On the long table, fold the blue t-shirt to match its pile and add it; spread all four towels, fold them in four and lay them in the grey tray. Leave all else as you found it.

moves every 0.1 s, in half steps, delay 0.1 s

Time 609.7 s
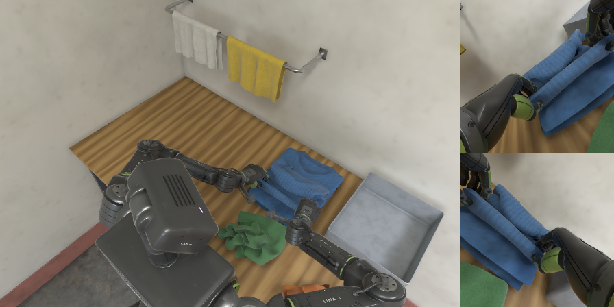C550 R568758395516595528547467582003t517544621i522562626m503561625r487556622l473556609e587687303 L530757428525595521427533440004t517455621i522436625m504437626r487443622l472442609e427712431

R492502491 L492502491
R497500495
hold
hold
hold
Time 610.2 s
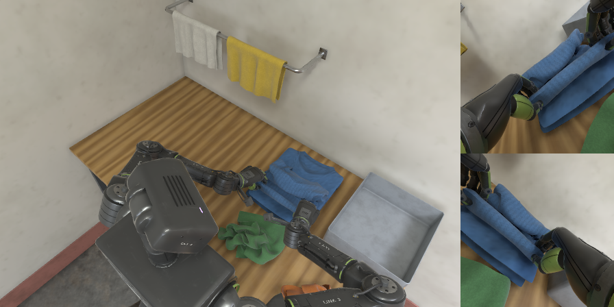C550 R568759394516594529546467582003t517544621i522562626m503561625r487556622l473556609e587688302 L529757427526594521427533441004t517455621i522436625m504437626r487443622l472442609e426713430

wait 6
R501486502502500499500 L502486503502500499500
R504476507504500495500 L506476506505500497500e506486506
R505472508503500493500 L507470507507500496500
R507472510503502493500 L507470507506500498500
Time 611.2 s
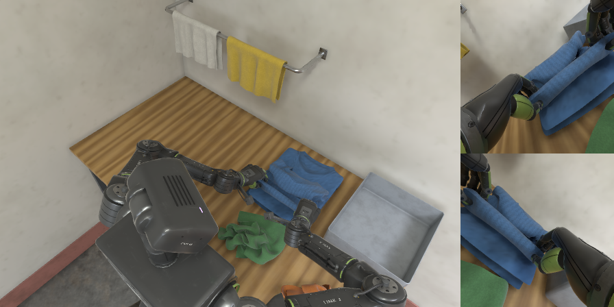C550 R569755396519593530545465582003t517544621i522562626m503561625r487556622l473556609e587686302 L530753429527593524427536442003t517455621i522436626m504437626r487443622l472442609e427711431

R508468509503502493500 L508470509506500498500
R508466509505500492500 L509466511508500497500
R507464510505500492500e500478507 L509464511508500497500
R508464512505500492500 L508464509508500497500
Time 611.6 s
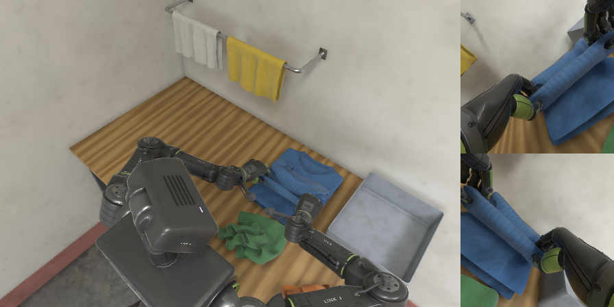C550 R571748398524592533544460580003t517544621i523562626m503561625r487556622l473556609e587683303 L533747431528592528428540444003t518455621i522436626m504437626r487443622l472442609e429709432

R508462512503502491500 L509462511508498497500
R509458511503502491500 L509458511508498495500
R509456511505500492500 L510456512508500495500
R510454512506500491500 L510454512509500496500e509480506
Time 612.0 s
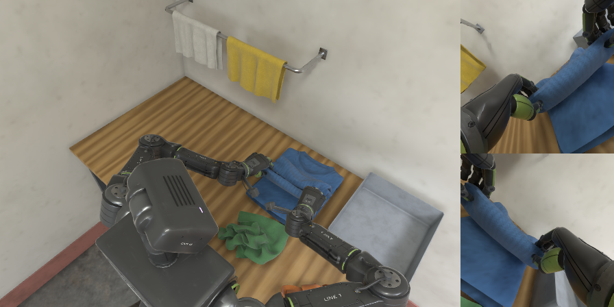C550 R574740401530589535542455579002t517544621i523562626m503561625r487556622l473556609e587679304 L535738434531589534429545446003t518455620i522436626m504437626r487443622l472442609e430706433

R512452514507500493500 L513452513508500495500e512476507
R513448516507500493500 L513450513507500493500
R513448513507500493500 L513450516507500493500t502476487
R512446514509500492500e498476501 L513448516509500492500r500501500
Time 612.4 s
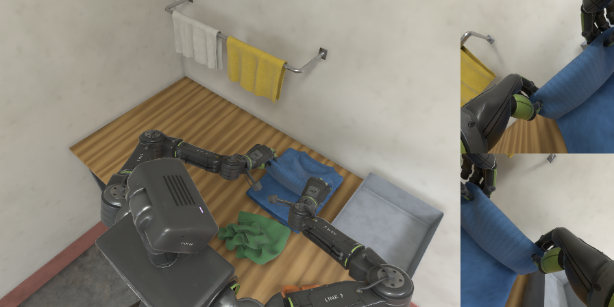C550 R577729405534585539539449577002t517544621i523563626m503561626r487556622l473556609e587676304 L538728438535585539432551448003t518455620i522436626m504437626r487443622l472442609e432702434

R512444514509500492500 L513446516509500492500
R513444516509500492500 L512444514509500492500
R513444513507500493500 L512446514507500493500
R512442511508500495500 L510446512508500495500e512474504
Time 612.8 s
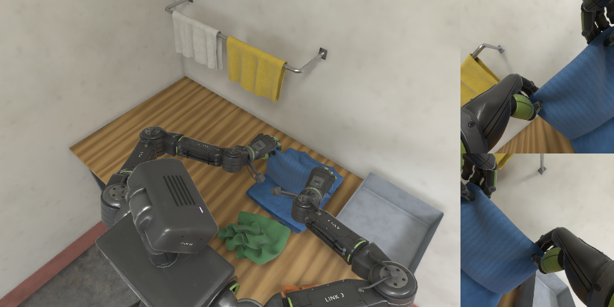C550 R580719408538581544536443574002t517544621i523563626m503561626r487556622l473556609e587671303 L541718441539581543434557451003t518454620i522436626m504437626r487443622l472442609e434699435

R509442511510500493500 L509446511510500493500i498523491
R508444509509500492500e497478499 L508446509509500492500
R505446508507500493500e495476503 L507448507507500493500
R504446507507500493500e496478501 L504450507507500493500m501513494
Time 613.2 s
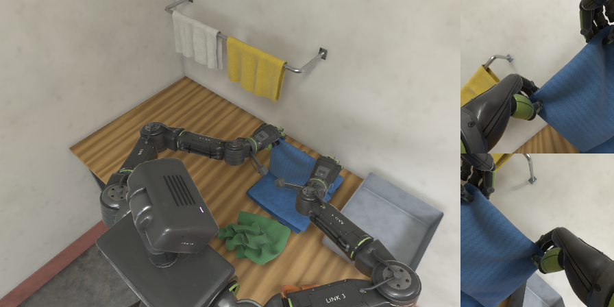C550 R582707411542577549534437570002t518545621i523563626m503561626r487556622l473556609e586666303 L544707444543576548437564455003t518454620i523436626m504436626r487443622l472442609e435694436

R503448505507500493500 L504452507507500493500
R505448504507500496500 L504452507506500494500
R505452504507502496500 L504456502506500494500
R504454502506502494500 L504458502507500496500
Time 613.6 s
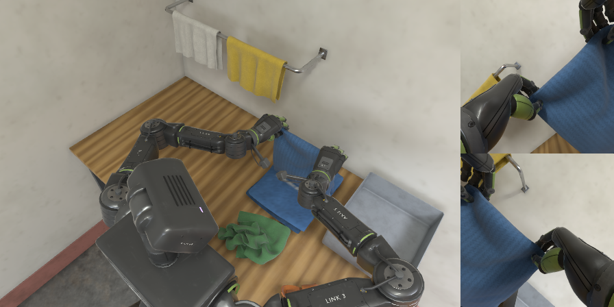C550 R584695413546572552531432566002t518545621i523563626m503561626r487556622l473556609e586663302 L546696446546572552440569458003t518454620i524436626m504436626r487443622l472442609e436691436

R501456502506500494500 L504460502507500496500
R503458501507500496500e498486497 L501462502506500494500
R503462501507500496500i497477491e498486497 L501464502506500494500
R500464500504500495500e497488499 L501466502505500497500
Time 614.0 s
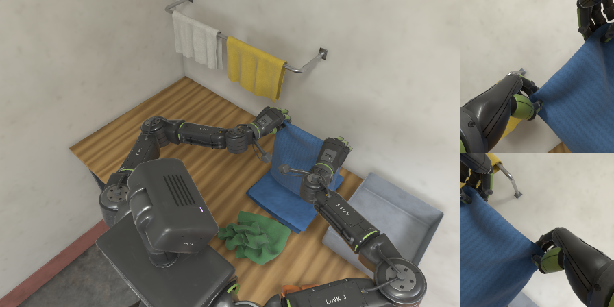C550 R585686414548568555529428563002t517545621i522563626m503561626r487556622l473556609e585660301 L547688447549568555443572461003t518454620i524436626m504436626r487443622l472442609e437688436

R500466500504500495500e497488499 L502468499505500497500
R500466500505500497500 L501468497504500495500
R500468500505500497500 L499470498504500495500
R501470497 L500474500
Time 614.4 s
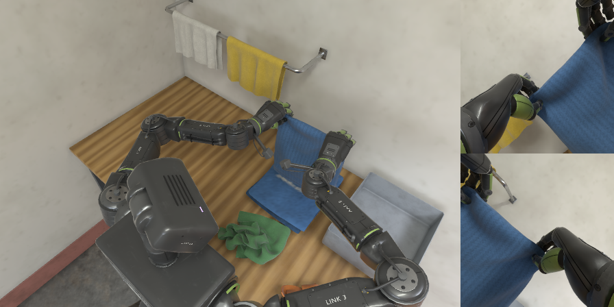C550 R586680415550565557526426561002t516545621i519563626m503561626r487556622l473556609e584657301 L547682447550565557445575463003t518454620i524436626m504436626r487443622l472442609e438686436

R499480498 L500482500503500498500
R499490498502500499500 Le498494501
hold
hold
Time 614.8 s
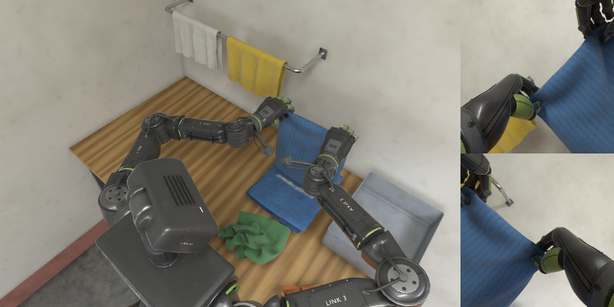C550 R586677415550564558526425561002t516545621i519563626m503561626r487556622l473556609e584657300 L547680447551564558445576464003t518454620i524436626m504436626r487443622l472442609e438685436

hold
hold
hold
hold
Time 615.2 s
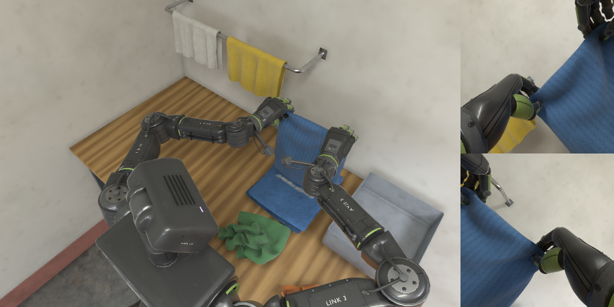C550 R586677415550564558526425561002t516545621i519563626m503561626r487556622l473556609e584657300 L547680447551564558445576464003t518454620i524436626m504436626r487443622l472442609e438685436

hold
R499498498
R502500503503500498500 L504500502503500498500
R508500509506500494500 L510502508507500496500
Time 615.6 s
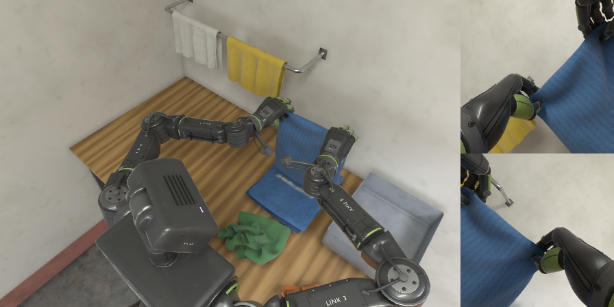C550 R586677415551564558526425561002t516545621i519563626m503561626r487556622l473556609e584657301 L548680448551564558446576465003t518454620i524436626m504436626r487443622l472442609e438685436

R513500513507500493500 L513504513507500493500
R514500515510500493500 L514504515507500493500
R514500515510500493500 L514504515509498492500
R514500515511500491500 L514504515511500491500
